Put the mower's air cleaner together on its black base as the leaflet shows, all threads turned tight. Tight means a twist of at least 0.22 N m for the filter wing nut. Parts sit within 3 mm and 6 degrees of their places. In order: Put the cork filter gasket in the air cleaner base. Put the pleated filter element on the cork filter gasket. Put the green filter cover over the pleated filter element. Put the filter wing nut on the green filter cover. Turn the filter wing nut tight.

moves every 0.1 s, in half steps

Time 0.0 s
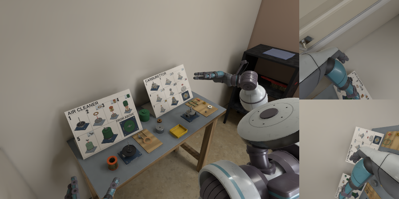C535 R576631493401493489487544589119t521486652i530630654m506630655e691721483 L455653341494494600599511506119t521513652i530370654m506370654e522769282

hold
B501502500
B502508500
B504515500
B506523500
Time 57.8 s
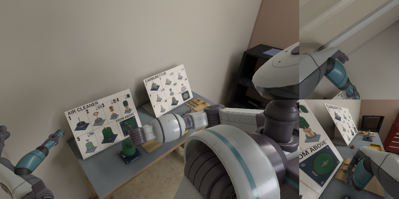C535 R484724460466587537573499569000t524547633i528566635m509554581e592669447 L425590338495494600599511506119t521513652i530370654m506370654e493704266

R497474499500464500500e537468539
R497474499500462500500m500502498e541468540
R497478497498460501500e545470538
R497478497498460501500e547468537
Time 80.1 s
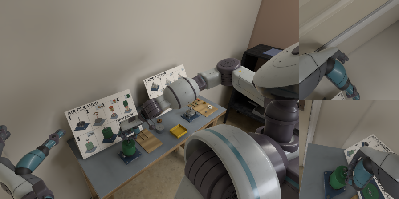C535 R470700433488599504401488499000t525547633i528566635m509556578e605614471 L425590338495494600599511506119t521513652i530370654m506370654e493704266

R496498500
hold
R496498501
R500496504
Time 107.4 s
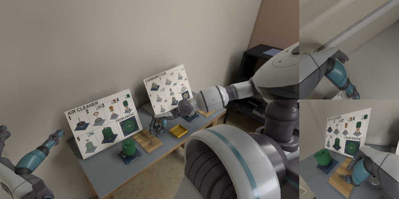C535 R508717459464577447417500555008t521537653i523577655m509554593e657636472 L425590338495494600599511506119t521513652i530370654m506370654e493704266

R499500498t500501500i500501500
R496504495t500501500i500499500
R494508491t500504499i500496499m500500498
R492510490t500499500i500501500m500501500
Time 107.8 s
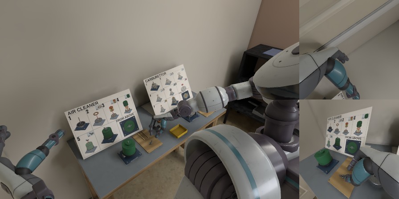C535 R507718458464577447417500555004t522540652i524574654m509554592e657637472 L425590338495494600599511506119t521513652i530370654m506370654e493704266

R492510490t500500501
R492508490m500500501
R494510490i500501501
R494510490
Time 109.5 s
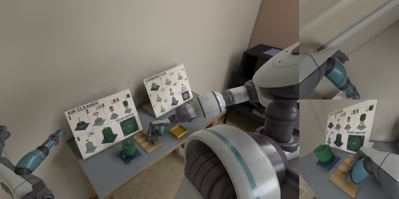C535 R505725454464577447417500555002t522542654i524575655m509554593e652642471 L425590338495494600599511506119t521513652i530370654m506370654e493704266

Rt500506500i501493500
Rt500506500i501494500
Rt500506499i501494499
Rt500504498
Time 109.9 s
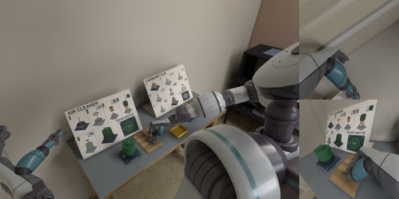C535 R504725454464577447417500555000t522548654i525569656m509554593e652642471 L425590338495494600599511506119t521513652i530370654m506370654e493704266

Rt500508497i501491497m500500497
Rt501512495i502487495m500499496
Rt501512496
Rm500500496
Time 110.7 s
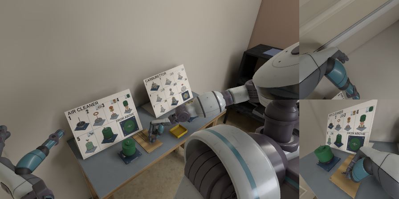C535 R504724454464577447417500555000t521549653i525567655m509554584e653642471 L425590338495494600599511506119t521513652i530370654m506370654e493704266

R469438497501484497500m500500496
R448424499502474499500
R434428491500464500500
R425428491498460501500m500501498
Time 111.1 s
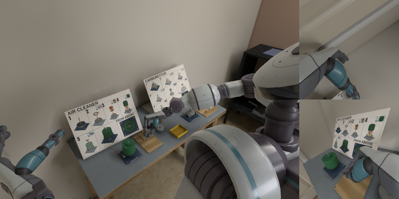C535 R496710453474577442409500541000t521549653i525567655m509554580e644637473 L425590338495494600599511506119t521513652i530370654m506370654e493704266

R421430486500460500500
R418436483500460500500e391508489
R415444475500462500500
R417452470500464500500
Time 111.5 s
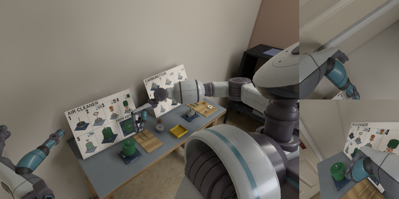C535 R480697449491577436401500514000t521549653i525567655m509555579e623640471 L425590338495494600599511506119t521514652i530370654m506370654e493704266

R427466462500468500500
R452484465500480500500
R477498475500490500500e465496492
R495502487e491494499
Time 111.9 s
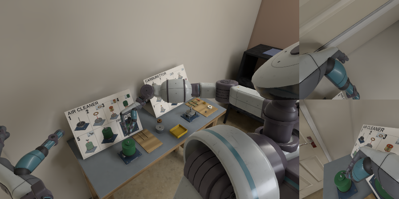C535 R470693443502577436400501498000t521549653i525567655m509555579e607641467 L425590338495494600599511506119t521513652i530370654m506370654e493704266

R499500492501500502500
R500502494
hold
hold
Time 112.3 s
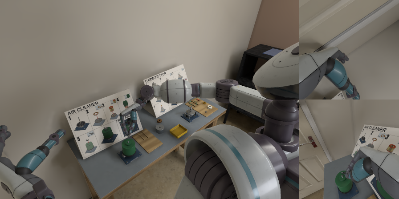C535 R470693441502577436400500498000t521549653i525567655m509555579e607641467 L425590338495494600599511506119t521514652i530370654m506370654e493704266

hold
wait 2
R500500500
R499500498t503512496m500501499
R500500496
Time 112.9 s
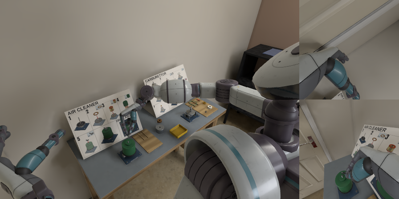C535 R470693441502577436400500498000t521549653i525567655m509555579e607641467 L425590338495494600599511506119t521513652i530370654m506370654e493704266

R501500491
R501502491
R500502489
R502504488
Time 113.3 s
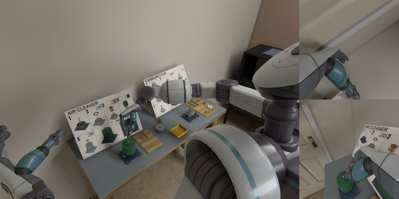C535 R470694439502577436400500498000t522549653i525567655m509556578e607641467 L425590338495494600599511506119t521514652i530370654m506370654e493704266

R502504488
R503504490
R501504491
R501506491
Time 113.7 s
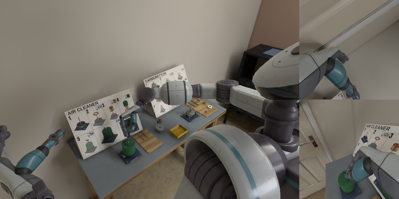C535 R470694437502577436400500498000t522549653i525567655m509556578e608641467 L425590338495494600599511506119t521513652i530370654m506370654e493704266

R501506491
R500506494
R500508496
R499508496
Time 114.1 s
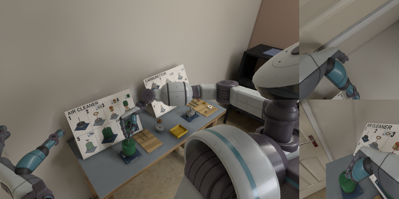C535 R470696436502577436400500498000t522549653i525567655m509556578e608642467 L425590338495494600599511506119t521513652i530370654m506370654e493704266

R499508496
R497506497
R497508499
R497508499
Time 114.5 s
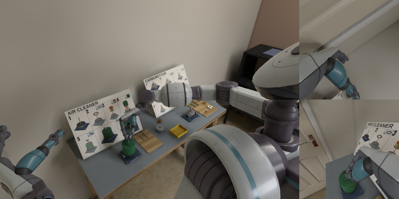C535 R470697435502577436400500498000t522549653i525567655m509556578e607643466 L425590338495494600599511506119t521513652i530370654m506370654e493704266

R500510500
R500510500
R500508500
R500508500
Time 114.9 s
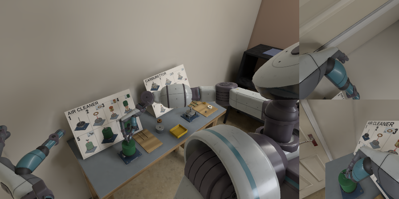C535 R470699435502577436400500498000t522549653i525567655m509556578e607645466 L425590338495494600599511506119t521513652i530370654m506370654e493704266

R500506500
R500504500
R500500500
hold
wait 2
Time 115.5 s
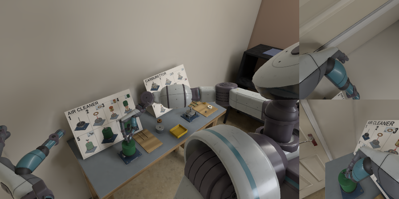C535 R470700435502577436400500498000t522549653i525567655m509556578e607645466 L425590338495494600599511506119t521513652i530370654m506370654e493704266

hold
Rt503511497
Rt502507498i501492498
R502500499t500502500i500498500
R506500498504502499500t500499500i500501500
R507498495512506497500
R507496491520512496500t500498500i500500499
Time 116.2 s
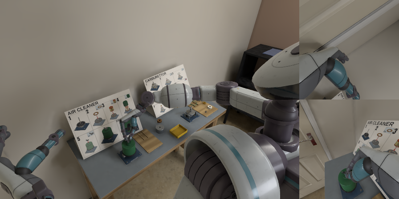C535 R470700435501579438400501500000t522548653i525570656m509556578e608643467 L425590338495494600599511506119t521513652i530370654m506370654e493704266

R506496489524516495500i500500499
R508494488526516494500t500496500i500502499
R508494488526516494500t500492500i499506499m500499505
R508494486526516494500t500489500i499510498m500497506
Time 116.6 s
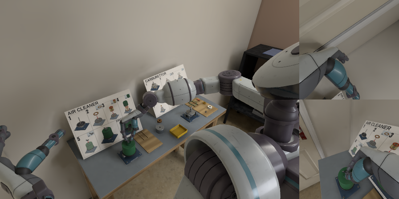C535 R471699434498588453401504511000t522544653i525574655m509555579e609627471 L425590338495494600599511506119t521513652i530370654m506370654e493704266

R508496486526518494500t500488500i498513498m500498507
R506496487526516494500t500488500i498514499m500500509e474398499
R506498489526516494500t500488500i498510501m500501508e470412495
R506498487526516494500t500488500i499508501
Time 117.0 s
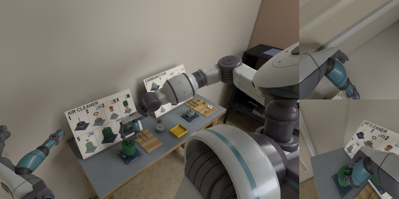C535 R472699432497594467403505522019t522532653i523588653m509553588e605608471 L425590338495494600599511506119t521513652i530370654m506370654e493704266

R506500487526516494500t500492500m500501503
R506498487528516494500
R504500488528518494500
R504500488526516494500
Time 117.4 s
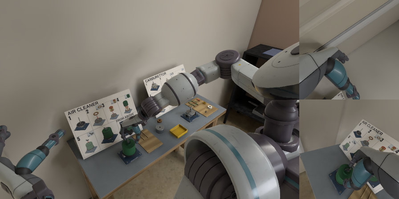C535 R474699431498599488407503535032t521522653i522594654m509555593e600602469 L425590338495494600599511506119t521513652i530370654m506370654e493704266

R504500488522514496500
R503500490517510495500
R502500495510506498500
R501500497504502499500
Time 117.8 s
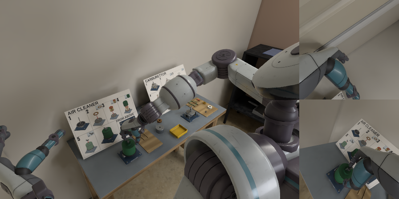C535 R474699429500600500409500542032t521522653i522594654m509555593e595601467 L425590338495494600599511506119t521514652i530370654m506370654e493704266

Re497492497
hold
hold
hold
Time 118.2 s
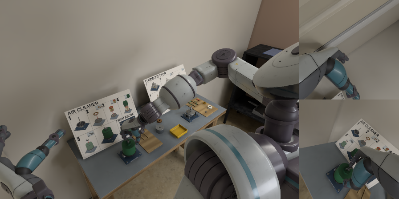C535 R474698430500600500410500543032t521522653i522594654m509555593e595600467 L425590338495494600599511506119t521514652i530370654m506370654e493704266

hold
R509500507
R520502512
R532502509
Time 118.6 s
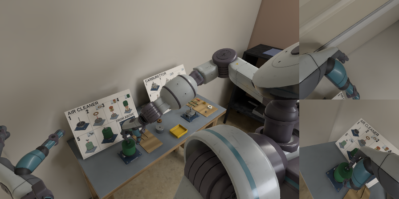C535 R476699430500600500410500543032t521522653i522595654m509555593e596600468 L425590338495494600599511506119t521513652i530370654m506370654e493704266

R539502502i499499500
R538500487i499497500e523494508
R530500471e508496503
R509500458i500494500e488500496
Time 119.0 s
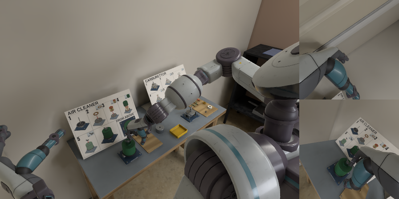C535 R483699429500600500410500543034t521522653i521598655m509555593e601599469 L425590338495494600599511506119t521514652i530370654m506370654e493704266

R491502456i500494500e475504491
R472500466i500495500
R462500479i500497500
R459502499
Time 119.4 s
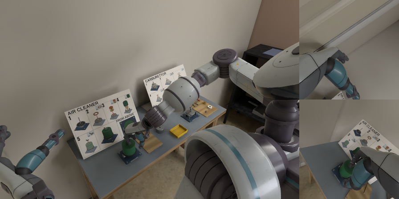C535 R479699422500600500410500543030t522522653i522590655m509555593e595601467 L425590338495494600599511506119t521513652i530370654m506370654e493704266

R463502516i499502500
R475500534i499504500e495496498
R490500540i499506500e507494502
R510500541i499507500e523494508
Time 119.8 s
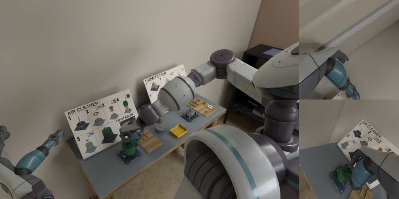C535 R474699427501600500410501543030t522522653i522590654m509555593e593600466 L425590338495494600599511506119t521513652i530370654m506370654e493704266

R525500535i499507500e533496513
R538502520e536496516
R543500505i499501500
R539500485
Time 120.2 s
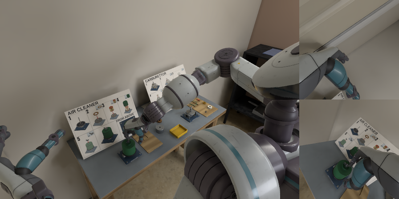C535 R478699431500600500409500542034t522522653i521599655m509555593e599600469 L425590338495494600599511506119t521514652i530370654m506370654e493704266

R527500470i500496500
R509502458i500495500
R492502458i500493500e475500491
R475500465i500493499
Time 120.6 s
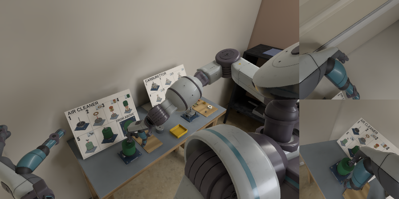C535 R483699425500600500410500543033t522522653i521596655m509555593e599601469 L425590338495494600599511506119t521513652i530370654m506370654e493704266

R463500476i500495499
R458502497
R461502515i499501500
R475500534i499504501e492496497
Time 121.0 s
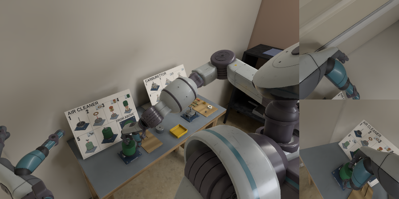C535 R475699423500600500410500543030t522522653i522589654m509555593e593601466 L425590338495494600599511506119t521513652i530370654m506370654e493704266

R487500539i499505501e505494502
R507500540i499506501e521494509
R523500536i499506500e531496514
R537500522i498505500e537494513
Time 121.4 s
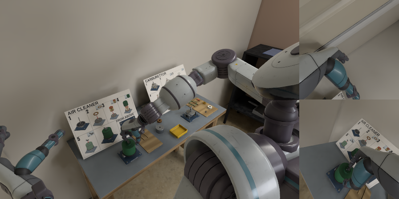C535 R475699430500600500409500542033t522522653i522595655m509555593e596600467 L425590338495494600599511506119t521513652i530370654m506370654e493704266

R543500507e535496512
R539500485i499499500e524498508
R530504471i500496500e510504505
R510500460i500494500e490502497
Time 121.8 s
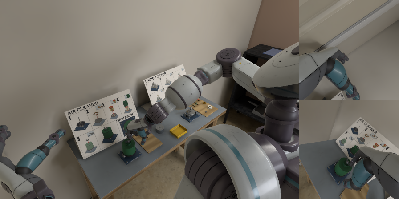C535 R482699430500600500410500543035t522522653i521600655m509555593e601600469 L425590338495494600599511506119t521513652i530370654m506370654e493704266

R492500458i500493500
R475500463i500493500
R463500476i500495500
R458502497
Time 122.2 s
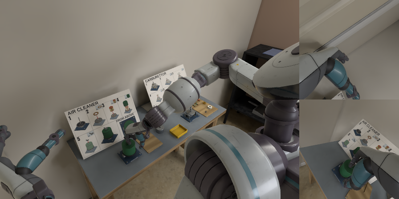C535 R479699422500600500410500543031t522522653i522591655m509555593e596601467 L425590338495494600599511506119t521514652i530370654m506370654e493704266

R462502513i499501500e476498488
R474500532i499504500e491494495
R487500539i499505500e505494502
R508502542i499506500
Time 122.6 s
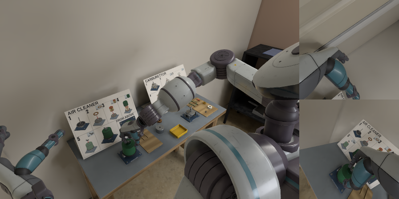C535 R474699426501600500410500543030t522522653i522589655m509555593e593601466 L425590338495494600599511506119t521513652i530370654m506370654e493704266

R523500536i499506500
R535498525i498505500
R542500507
R540502487e524496508
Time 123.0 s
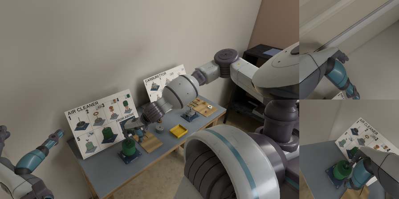C535 R479699431500600500409500543034t522522653i521599655m509555593e600601469 L425590338495494600599511506119t521513652i530370654m506370654e493704266

R530502471i500496499e510496503
R513500461e492498497
R496502457i500493499
R477500464i500494500
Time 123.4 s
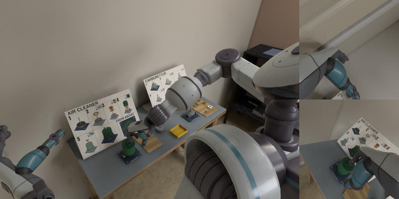C535 R483699425500600500410500543034t522522653i521597654m509555593e599601469 L425590338495494600599511506119t521513652i530370654m506370654e493704266

R465500475i500495500
R458500497
R459500512e474498489
R471502531i499503501e490496495
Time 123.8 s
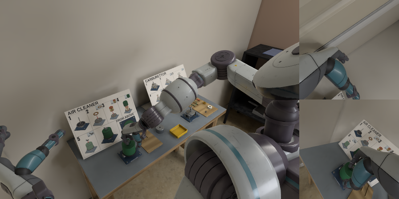C535 R475699423500600500410500543030t522522653i522589654m509555593e593602466 L425590338495494600599511506119t521513652i530370654m506370654e493704266

R487500537i499505501e503496501
R506502536i498506501e518498508
R519500527i498505500
R518500512i498505500
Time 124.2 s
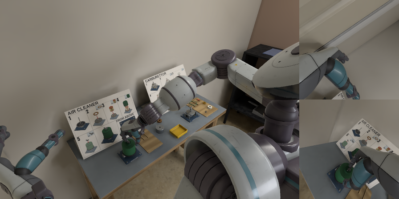C535 R475699429500600500409500542032t522522653i521594655m509555593e595601467 L425590338495494600599511506119t521513652i530370654m506370654e493704266

R510500503
R504500500
Ri499498500
hold
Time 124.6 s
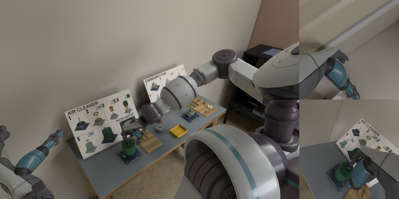C535 R476699429500600500409500542034t522522653i521598655m509555593e596601467 L425590338495494600599511506119t521513652i530370654m506370654e493704266

Ri500497499
Ri500496499
R499502503496498500500
R493502503488492503500i500495500
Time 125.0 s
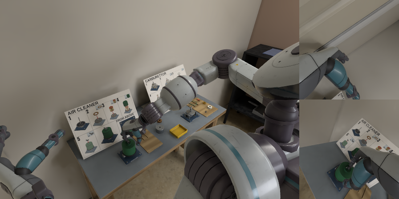C535 R475700429500600498409501541033t522522653i521596654m509555593e596601467 L425590338495494600599511506119t521514652i530370654m506370654e493704266

R490502506478488504500t500503500i500500501
R489502511472484506500t500506500i500502500
R489502515468482506500t500509500i500503500
R488502520468480506500t500511500e523512510
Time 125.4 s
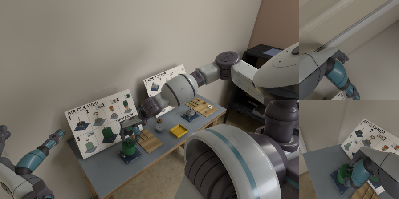C535 R473700430498598479405505530027t522528653i521597655m509555593e601604469 L425590338495494600599511506119t521513652i530370654m506370654e493704266

R488502520469480508500t500510500e520522507
R488502520469480508500t500510500e523548508
R488502520469482508500t500500499i501495500e526582507
R489506517469482508500t501507498i502486499m500500497e524612501
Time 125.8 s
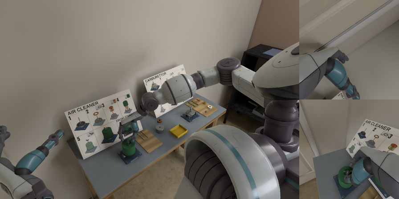C535 R471701433498591459401505516017t522537653i522595655m509555593e605613471 L425590338495494600599511506119t521513652i530370654m506370654e493704266

R491506516469480508500t500499500i500498500m499500500e521620494
R493504516469480508500i500499500e511616485
R496508512471482507500t499498501i499499500m500500502e503604480
R497504510472484506500t499501500i500492500e495584476
